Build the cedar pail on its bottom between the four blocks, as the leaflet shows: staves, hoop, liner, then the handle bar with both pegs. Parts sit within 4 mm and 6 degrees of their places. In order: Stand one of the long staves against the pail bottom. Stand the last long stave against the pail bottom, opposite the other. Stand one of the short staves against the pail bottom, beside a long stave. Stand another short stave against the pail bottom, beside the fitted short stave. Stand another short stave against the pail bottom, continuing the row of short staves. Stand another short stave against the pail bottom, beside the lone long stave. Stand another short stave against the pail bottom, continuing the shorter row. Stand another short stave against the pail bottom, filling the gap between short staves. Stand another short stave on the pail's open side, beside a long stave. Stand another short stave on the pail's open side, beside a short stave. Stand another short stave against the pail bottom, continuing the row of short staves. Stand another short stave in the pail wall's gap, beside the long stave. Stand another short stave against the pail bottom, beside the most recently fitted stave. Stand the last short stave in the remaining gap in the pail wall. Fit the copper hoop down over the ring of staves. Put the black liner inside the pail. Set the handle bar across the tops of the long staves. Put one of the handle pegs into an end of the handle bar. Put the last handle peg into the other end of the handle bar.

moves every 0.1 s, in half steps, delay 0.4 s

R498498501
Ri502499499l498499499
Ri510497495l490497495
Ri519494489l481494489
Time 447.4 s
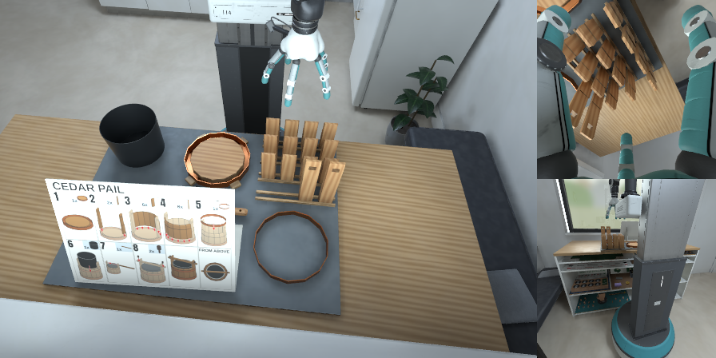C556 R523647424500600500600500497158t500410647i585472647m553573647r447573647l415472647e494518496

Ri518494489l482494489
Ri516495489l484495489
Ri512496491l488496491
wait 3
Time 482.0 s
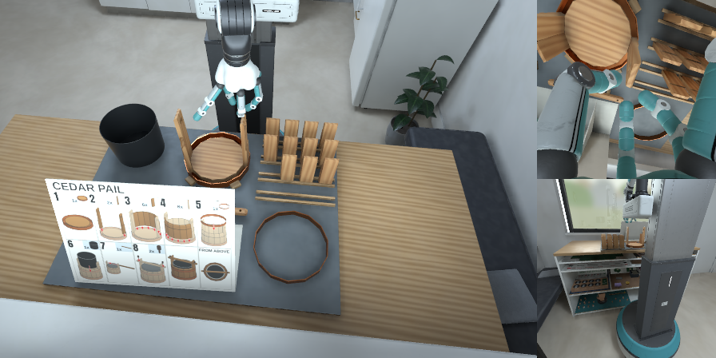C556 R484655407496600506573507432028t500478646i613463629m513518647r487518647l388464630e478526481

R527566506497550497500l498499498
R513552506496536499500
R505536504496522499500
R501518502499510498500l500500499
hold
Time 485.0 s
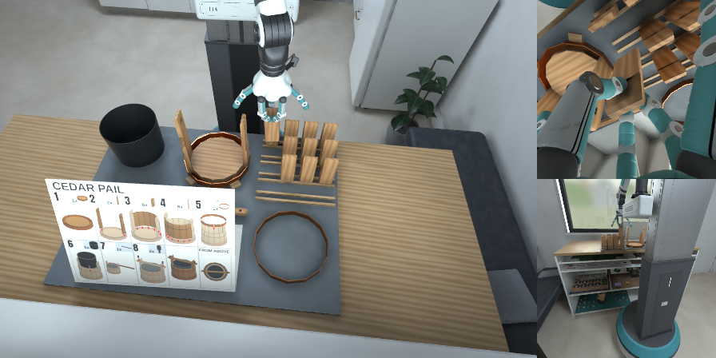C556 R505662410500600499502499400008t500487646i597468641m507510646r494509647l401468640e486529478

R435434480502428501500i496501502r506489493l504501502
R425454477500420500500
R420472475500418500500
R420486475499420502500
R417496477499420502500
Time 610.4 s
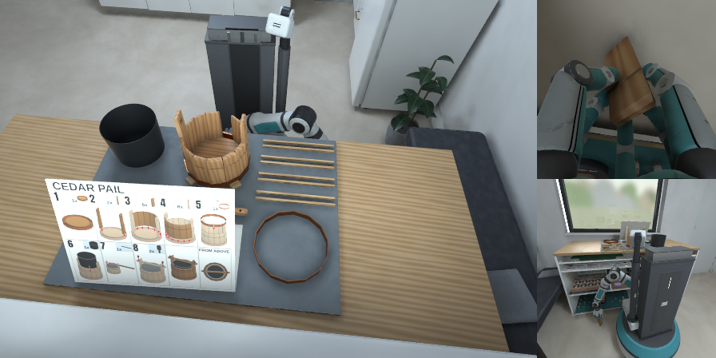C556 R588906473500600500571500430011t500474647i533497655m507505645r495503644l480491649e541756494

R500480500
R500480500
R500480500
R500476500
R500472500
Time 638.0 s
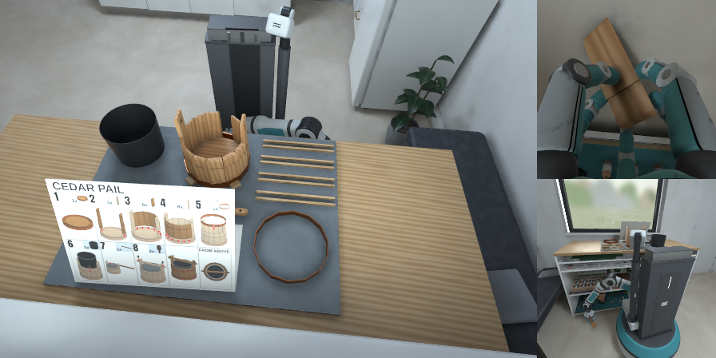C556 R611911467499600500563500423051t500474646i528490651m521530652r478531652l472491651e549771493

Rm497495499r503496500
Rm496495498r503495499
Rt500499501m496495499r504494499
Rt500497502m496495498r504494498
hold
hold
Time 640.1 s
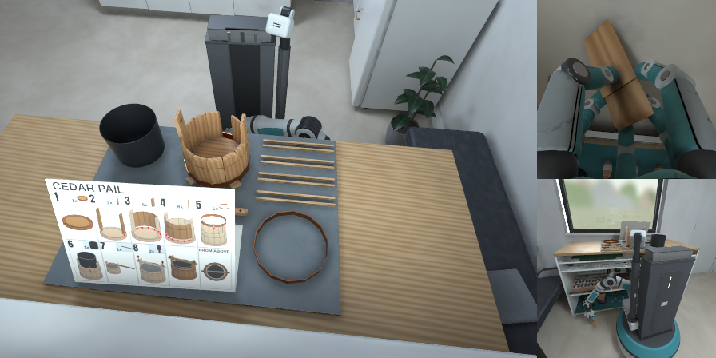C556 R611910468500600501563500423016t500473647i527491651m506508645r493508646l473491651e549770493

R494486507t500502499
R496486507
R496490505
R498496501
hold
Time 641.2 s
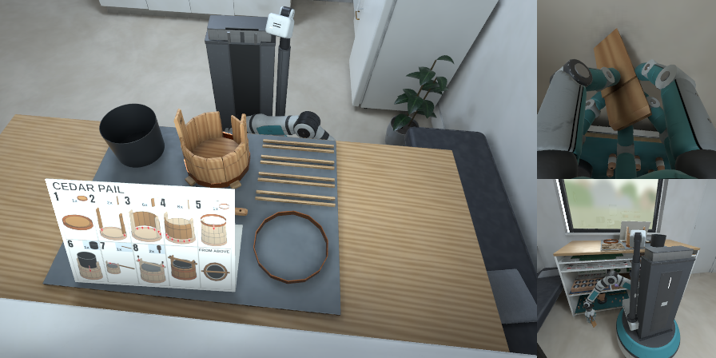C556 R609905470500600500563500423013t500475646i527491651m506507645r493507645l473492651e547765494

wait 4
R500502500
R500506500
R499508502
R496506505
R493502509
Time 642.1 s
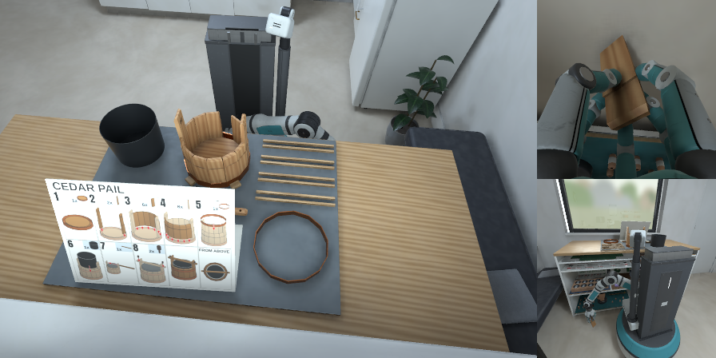C556 R609905470500600500563500423012t500477648i527492651m506507645r493507645l473492651e547765494

R490500512
R489500511
R489498511
R490498512
R493498510
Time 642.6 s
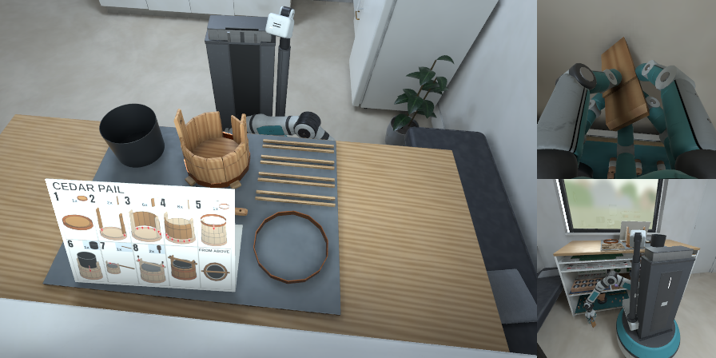C556 R608907471500600500563500423011t500478648i527492651m506507645r493507645l473493651e548766495

R494498507
hold
hold
hold
R497500503t500502499i498499499m499500499r501500499l503499499
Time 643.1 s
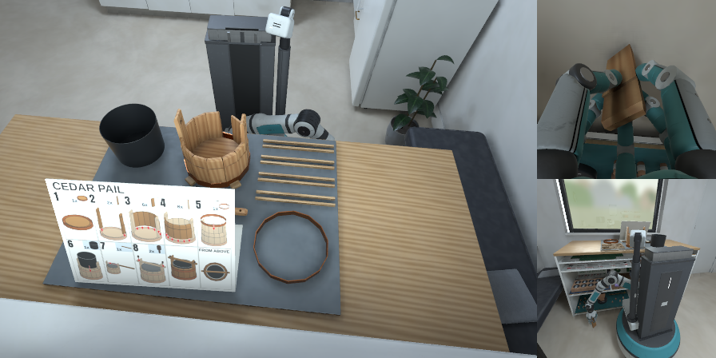C556 R605907474500600500563500423011t500478647i527492651m506506645r493507645l473493651e547764496

R494498507t500499500i499500500m500499500r500499500l501500500
R493498509i499500500m500501500r500501500l501500500
R493498509t500499500i499500500m500501500r500501500l501500500
R493496509t500499500m501502500r499502500l501500500
R494494507t500499500i504498501m501502500r499502500l495498501
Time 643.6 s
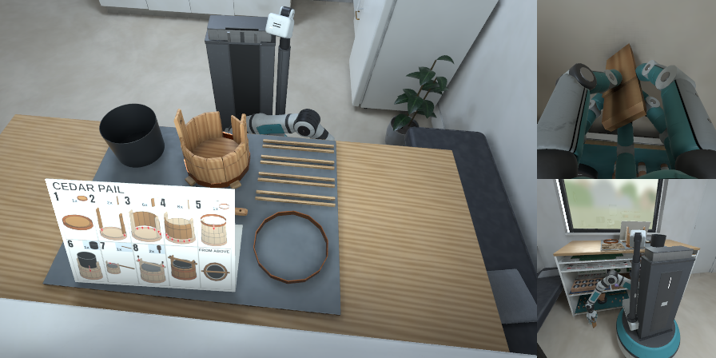C556 R605907475500600500563500423011t500478647i528492651m507506645r493507645l472493651e547763496

R497490503t500499499i541486500m504507501r496507501l459485500
R498488501i556481496m504507501r497507501l444480496
R498488501t500501499i561480487m503506501r497506501l440479488
R499488502t500502500i537487487m502504501l463487487
R500490500t500503500i528490485l475492487
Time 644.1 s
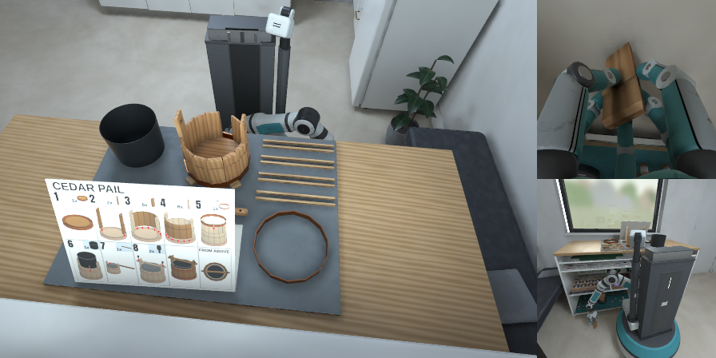C556 R603906477500600500563500423016t500476648i530491652m508508645r492508645l469492652e546762497

R500492500t500503500i514495491r500501500l485495490
Rt500503500i513496491r500501500l487496491
Ri509497492l491497493
Ri508497493l492497493
hold
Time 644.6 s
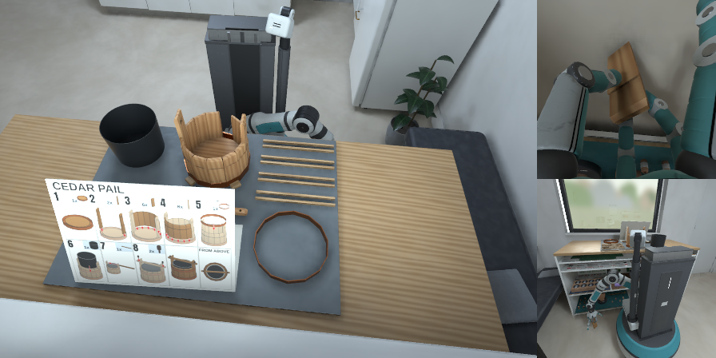C556 R603904477500600500563500423024t500478647i600467639m512515646r488515646l401468640e545760498

Rt500502500i503499497m499499500r501499500l497499497
R496498505500498500500t500505500m497497500r503496500
R491496510t500505500
R490496512t500506500m497496500r503496500
R490498512t500506500m497496500r503496500
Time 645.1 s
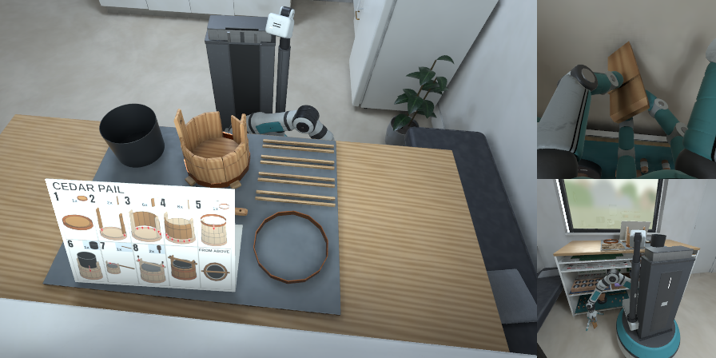C556 R603904477500600500563500423023t500480647i612464630m512516646r488516646l390464632e545759498

R493498509t500506500m497496500r503496500
R496498505500498500500t500502499m499499499r501499499
R498498501t500507495i498501502m497495496r504494496l499500499
Rt500514491i496501504m494490493r507490493l501501501
Rt500518488i494502505m492487491r509487490l505502504
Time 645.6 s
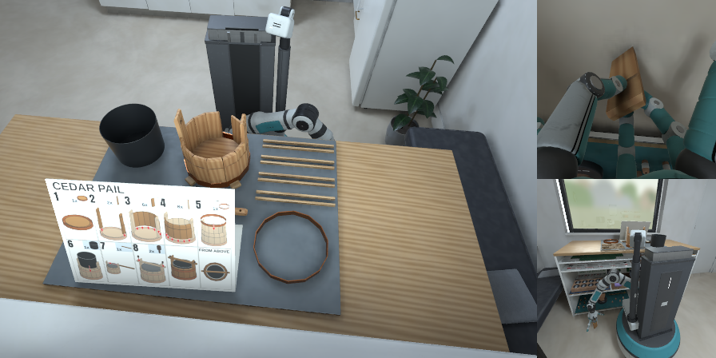C556 R601903480500600500564500423012t500487648i613463629m508512647r492512647l390464632e545758499

Rt500517489i494502505r508487491l506502505
R500492500i494502505l505501504
R498484501500502500500i494502505l503501502
R494470500500504500500i494502504
R489458501500506500500i494502504l502500501
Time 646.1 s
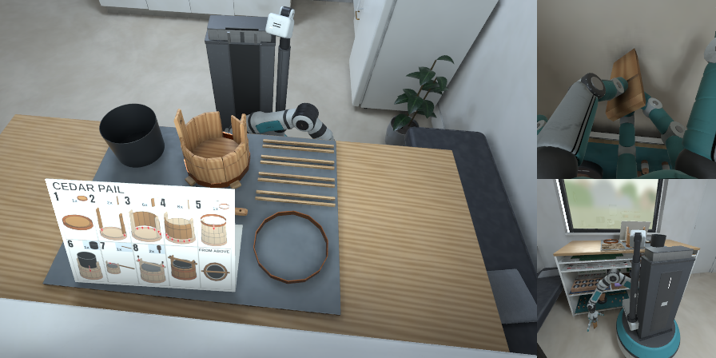C556 R601903480500600500565500424008t500489646i608465633m507511646r494511646l395466636e545757499

R483446501500512500500i494502504r506487492l503501502
R475434501500516500500i493502504l504501503
R466424503500520500500i493502504
R462418504499524502500i493502504l501501501
R460416503499526502500i494502503l498499499
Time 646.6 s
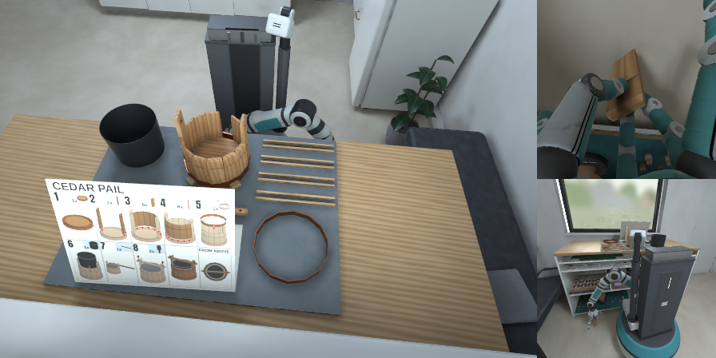C556 R599896480500600500562500421008t500489646i600467639m507510646r494510646l400467640e542753500

R457414505500528500500
R455414504500528500500
R455414504501528502500
R456416502501528502500
R458418503500526500500
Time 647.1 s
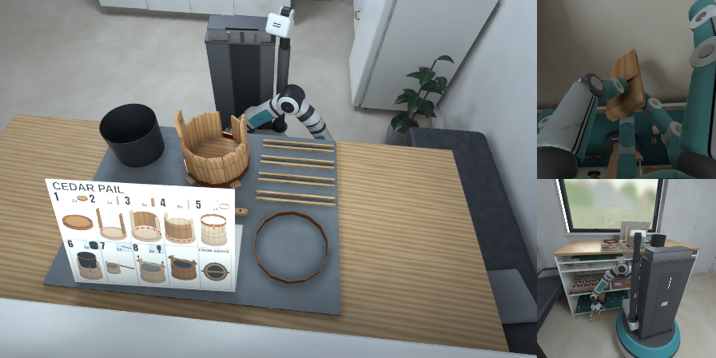C556 R589874481500600500543500410008t500489646i590470645m507511646r493510646l402468641e528737504

R463430504500522500500m494487492r506486491
R470442502499518502500
R479456500499514502500
R485470502502510501500
R491486502
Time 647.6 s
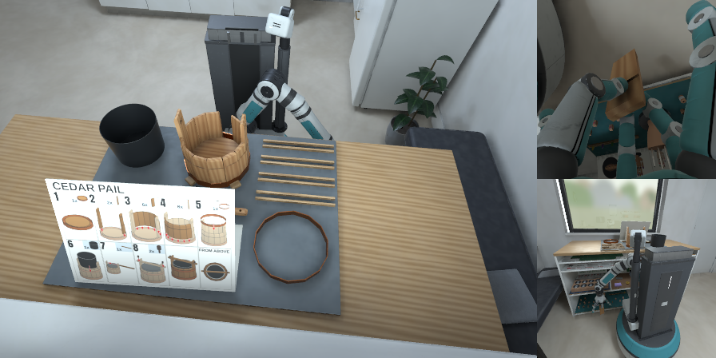C556 R578854481501600500520500402008t500489646i589471645m507511646r493510646l402468641e507723510

hold
R500498500499500502500
hold
hold
hold
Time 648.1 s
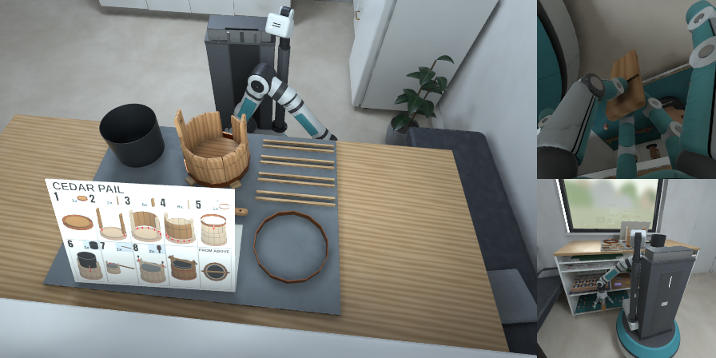C556 R572843482500600500508500400008t500489646i589471645m507510646r493510646l402468641e498719514

R498496499
R498490499e500490500
R500482500e502482501
R500476500e502476499
R500470500m495487492r505486491e502470501
R500464500e500464500
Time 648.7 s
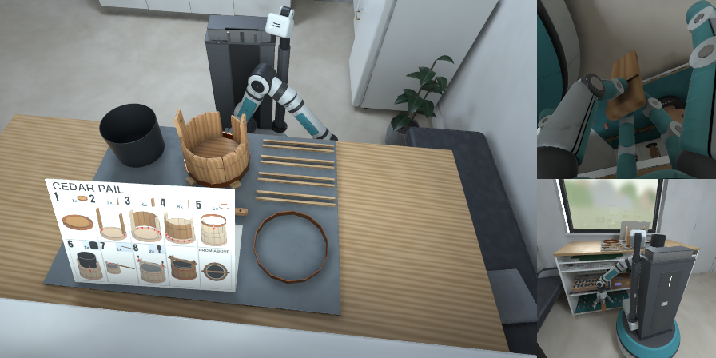C556 R572843482499600500508500400008t500489646i589471645m507510646r493510646l402468641e498719514

R500460500e500462500
R498454499e498460501
R498448499e493458502
R499454502e498460501
R499458502e500460500
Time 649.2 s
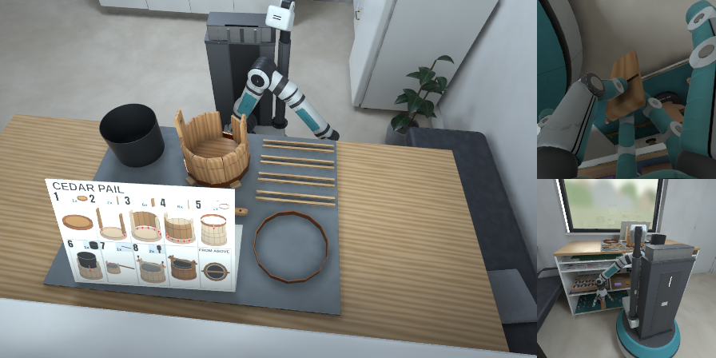C556 R573835482499600500508500400008t500489646i589471645m507510646r493510646l402468641e498712514

R500460500e502460501
R498460499e500460500
R498460499e500460500
R500458500e500460500
R500460500r504486492e502460501
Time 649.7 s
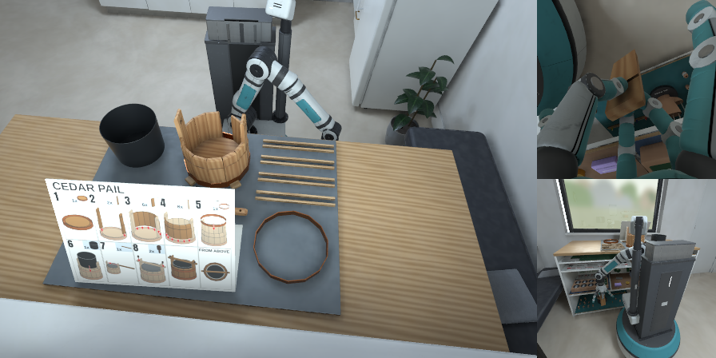C556 R572822482499600500508500400008t500489646i589471645m507510646r493510646l402468641e497701514

R500458500e500460500
R498458499e500460500
R498460501e500460500
R499460502e500460500
R500458500e500460500
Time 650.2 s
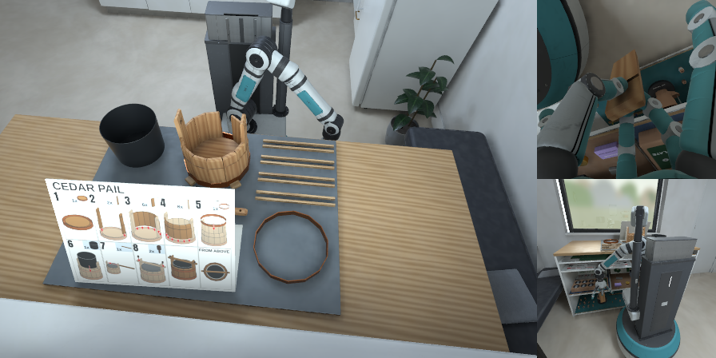C556 R572811482499600500508500400008t500489646i589471645m507510646r493510646l402468641e497690514

R498458499e500460500
R498460499m496487493e502460501
R500462500e502460499
R500460500e502460499
R500456500e500460500
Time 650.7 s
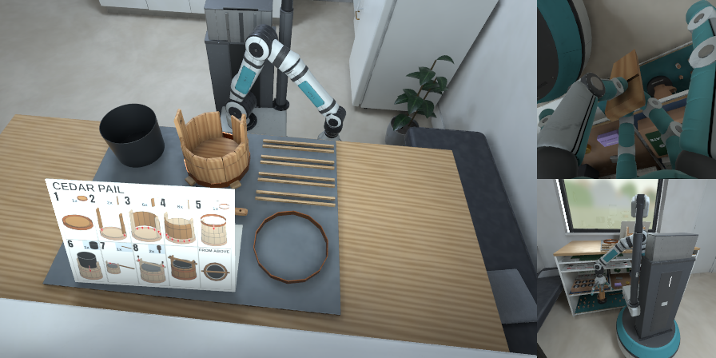C556 R572800482499600500508500400008t500489646i589471645m507510646r493510646l402468641e497678514

R498456499e499460502
R498460501e500460500
R499460502e502460501
R500460500e502460499
R498458499e500460500
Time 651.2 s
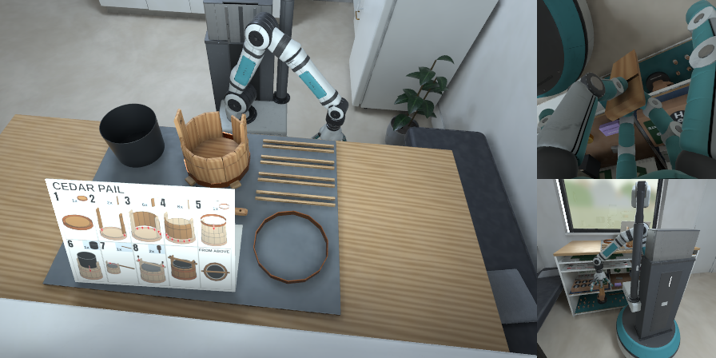C556 R573789482499600500508500400008t500489646i589471645m507510646r493510646l402468641e497667514

R498458499e500460500
R498460499e502460499
R500460500e502460499
R499458502e500460500
R498458501e500460500
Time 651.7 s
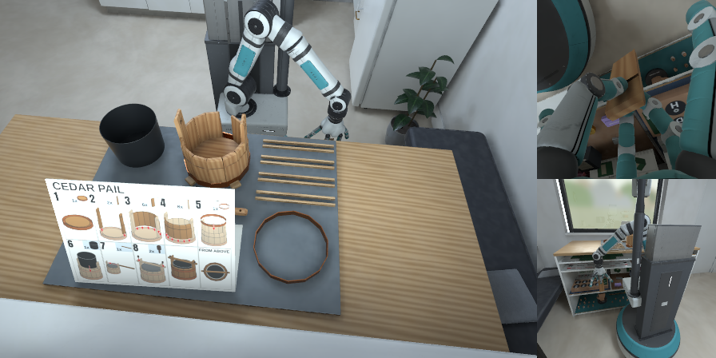C556 R572778482499600500508500400008t500489646i589471645m507510646r493510646l402468641e497656514

R498458499m496486492r503485492e500460500
R500460500e502460501
R500458500e500460500
R498460499e502460501
R498458499e500460500
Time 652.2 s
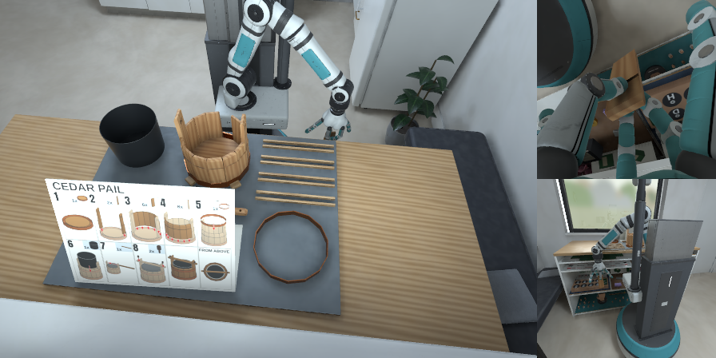C556 R572767482499600500508500400008t500489646i589471645m507510646r493510646l402468641e497645514

R498460501e502460501
R499460502e502460501
R500460500e502460499
R498460499t500518489m497487493r503486492e502460499
R498464499e504460499
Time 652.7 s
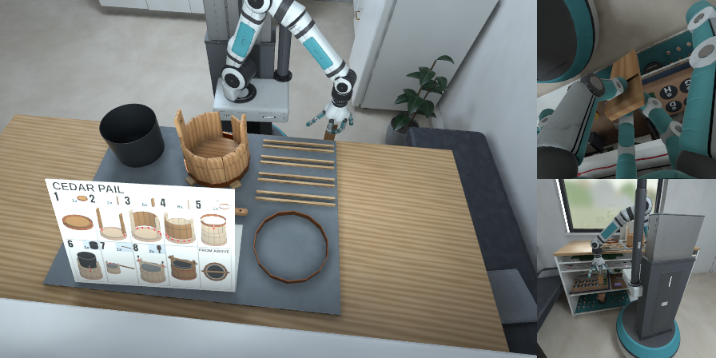C556 R572756482499600500508500400008t500488646i589471645m507510646r493509646l402468641e497634514

R498472501e507464498
R498478501e505474497
R500484500e502484499
R500490500e500492500
hold
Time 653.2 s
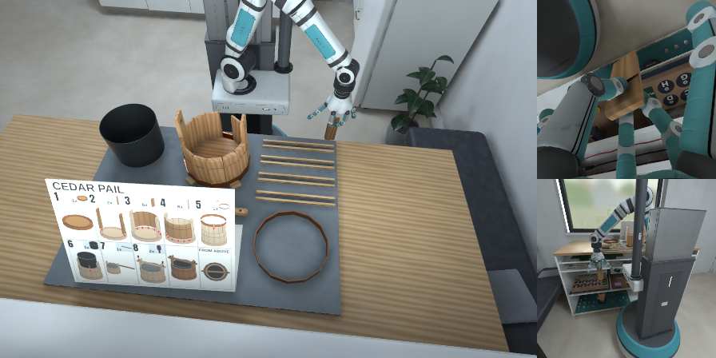C556 R573746482499600500508500400008t500488647i589471645m507510646r493509646l402468641e497623514

hold
hold
R498494499
R498488499e500492500
R498482499e500482500
R498476499e502476499
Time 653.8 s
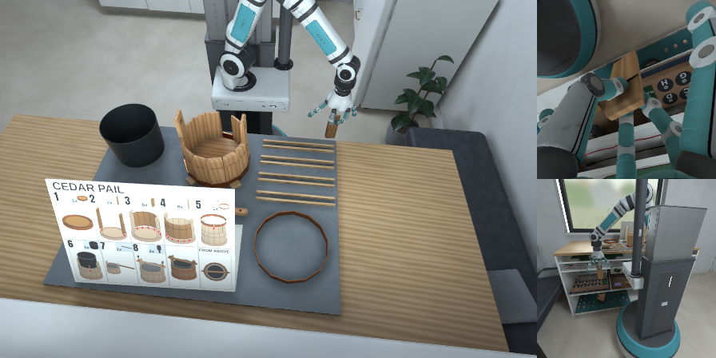C556 R573743482499600500508500400008t500488647i589471645m507510646r493509646l402468641e498619514

R498472501e502472499
R499466502e502466501
R500458500e500462500
R498452499e498460501
R498448499e495458503
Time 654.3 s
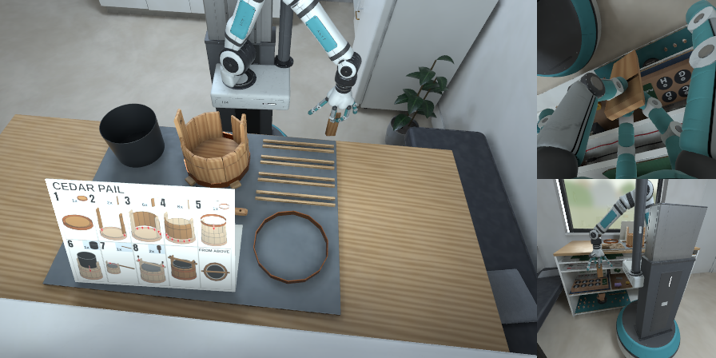C556 R572739482499600500508500400008t500488647i589471645m507510646r493509646l402468641e498616514

R498452501e498458501
R498456501e500460500
R498458501e500460500
R500458500e502460501
R500460500t500518488m498487493e502460499
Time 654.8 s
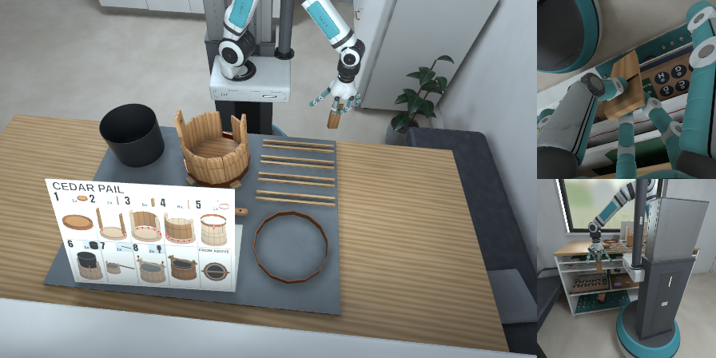C556 R573727482500600500508500400008t500488647i589471645m507510646r493509646l402468641e497605514

R498458499e502460501
R498460501e502460501
R498458501e500460500
R498460499e502460501
R498460499e502460499
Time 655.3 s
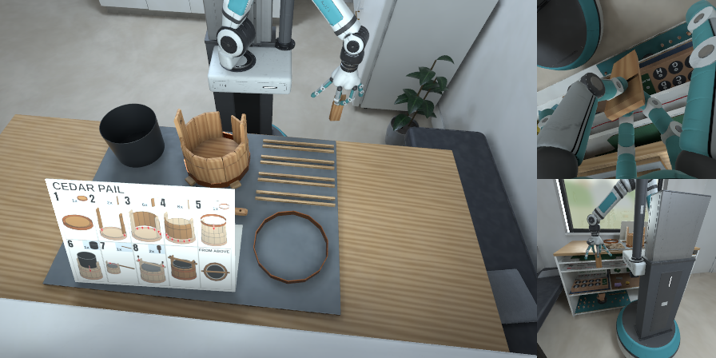C556 R573716482499600500508500400008t500488647i589471645m507510646r493509646l402468641e497594514

R498458499e502460501
R498458501e500460500
R498460501e502460501
R500460500e502460499
R500460500e502460499
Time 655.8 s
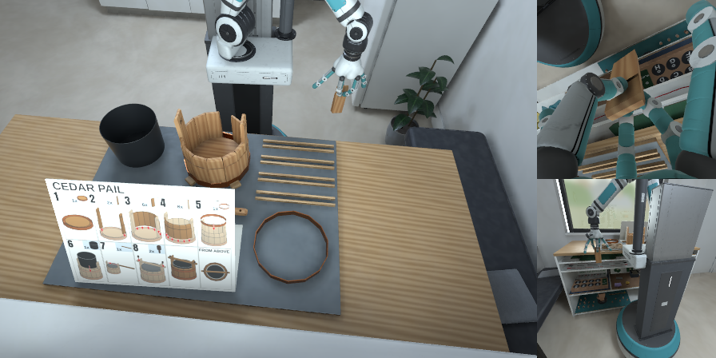C556 R573705482499600500508500400008t500488646i589471645m507510646r493509646l402468641e497583514

R498456499e500460500
R498456501e500460500
R498458501e500460500
R498460501e502460499
R498458499e500460500
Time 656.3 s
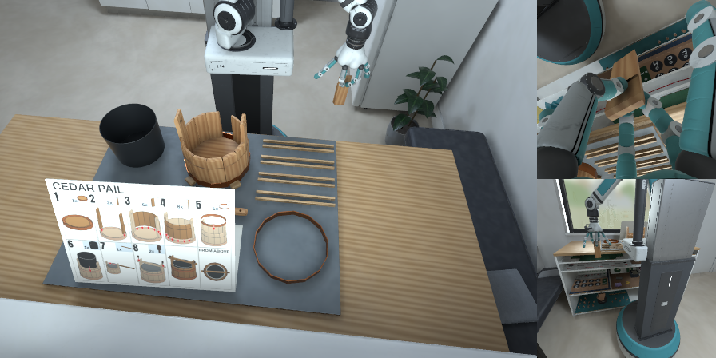C556 R573694482499600500508500400008t500488646i589471645m507510646r493509646l402468641e497572514

R498462499e502462499
R498460499e502462501
R498458501e500460500
R498460501e502460501
R498460499e502460499
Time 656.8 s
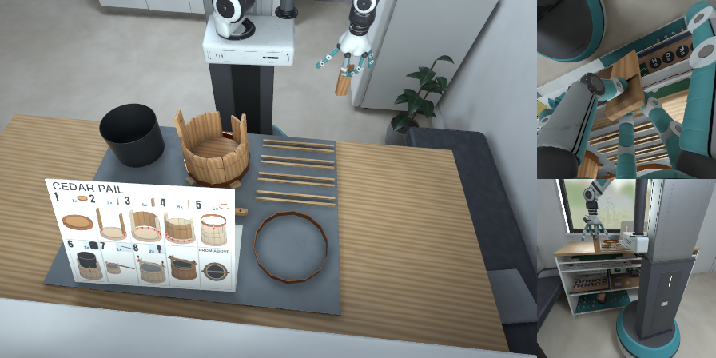C556 R573682482499600500508500400008t500488646i589471645m507510646r493509646l402468641e497560514

R498458499e502460501
R498456499e500460500
R498460501e502462499
R498460501e502462501
R498460501e502462501
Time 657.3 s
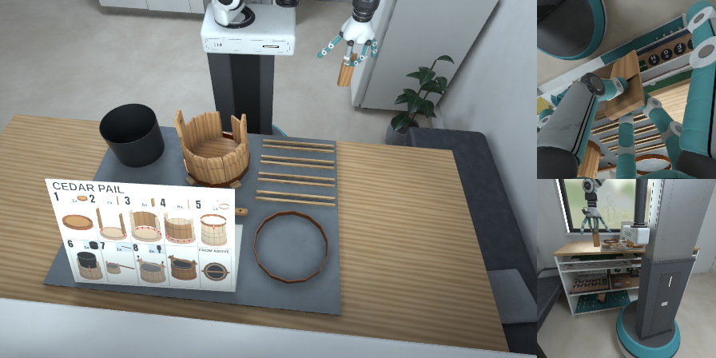C556 R573671482499600500508500400008t500488646i589471645m507510646r493509646l402468641e497550514

R498462499e502462499
R498462499e502462499
R498458501e502462501
R498458501e502460501
R498458499t500519488m499487494r502486493e502460499
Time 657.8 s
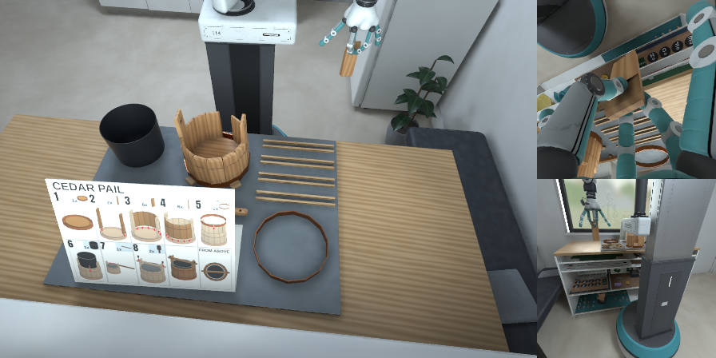C556 R573662482499600500508500400008t500488646i589471645m507510646r493509646l402468641e497539514

R498460499e502460499
R498464501e504462499
R498470501e507464498
R498476499e507470498
R498484499e504482499
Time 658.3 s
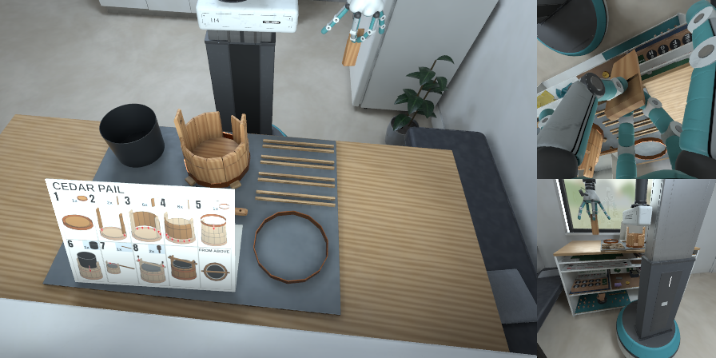C556 R573650482499600500508500400008t500488646i589471645m507510646r493510646l402468641e497528514

R498490501e502492501
hold
hold
hold
R487492494501504498500
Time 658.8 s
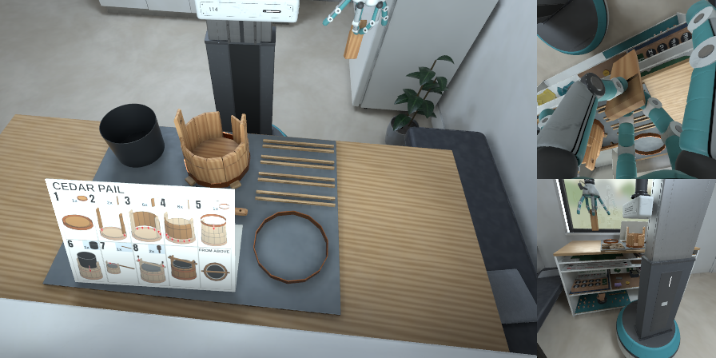C556 R573644482499600500508500400008t500488646i589471645m507510646r493510646l402468641e498519514

R474488489501508498500
R457486482500510500500
R440488477500510500500
R424488468501512498500
R411488462500514500500
R405490461500514500500
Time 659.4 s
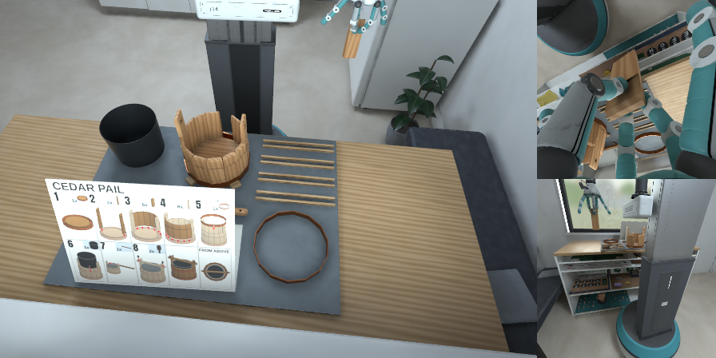C556 R570642481500600501505500400008t500488646i589471645m507510646r493510646l402468641e495518514

R404494458500510500500
R402496458499508502500
R400498457499510502500
R400498457499510502500
R400498457499508502500
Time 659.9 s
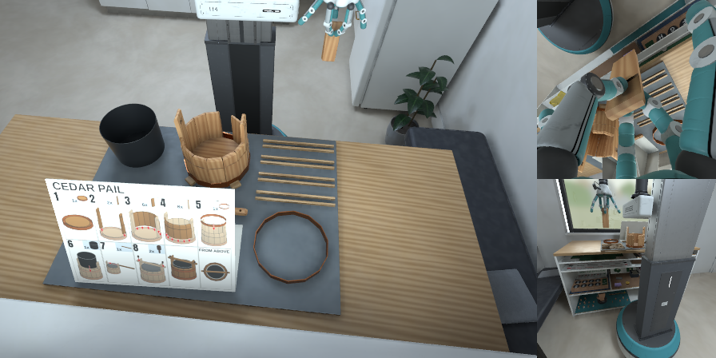C556 R549640471501600501493501400008t500488646i589471645m507510646r493510646l402468641e482515518

R399498459499508502500
R399498459499508502500
R400500457499508502500
R400500455499508502500
R400498455499510502500
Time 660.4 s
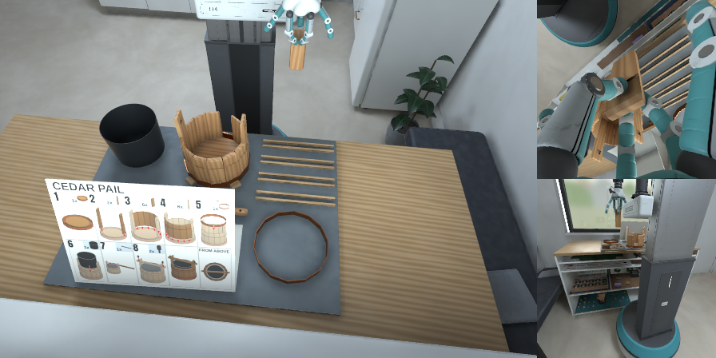C556 R522639459502600501485502401008t500488646i589471645m507510646r493510646l402468641e474515524

R402500458499510502500
R405510461499508502500
R413522463499506502500
R428538467499506502500
R442556476499504502500
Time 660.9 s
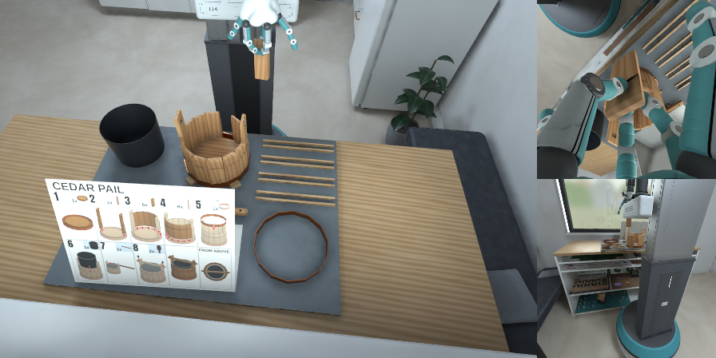C556 R495639447502600502477502403008t500488646i589471645m507510646r493510646l402468641e473515524

R461574485499502502500
R476588491499502502500
R487598494
R496598499
R499586502
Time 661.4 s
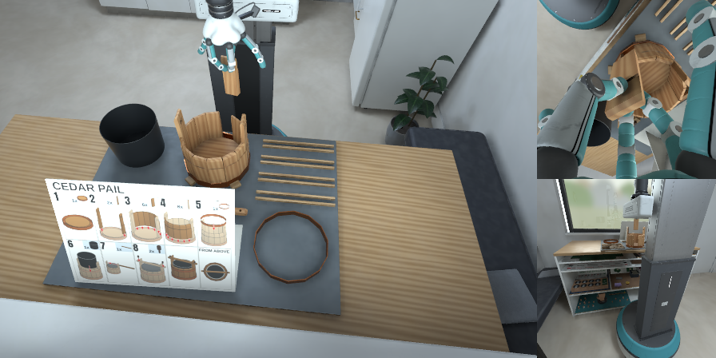C556 R474648438503600502471503404008t500488646i589471645m507510646r493510646l402468641e473516511

R499570502
R499550502
R499534504
R499516504
hold
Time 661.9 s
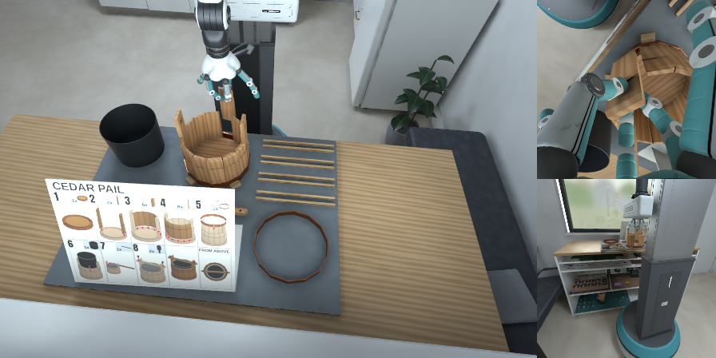C556 R471674436502600502470503405008t500488646i589471645m507510646r493510646l402468641e472523487

hold
hold
hold
hold
R497498503
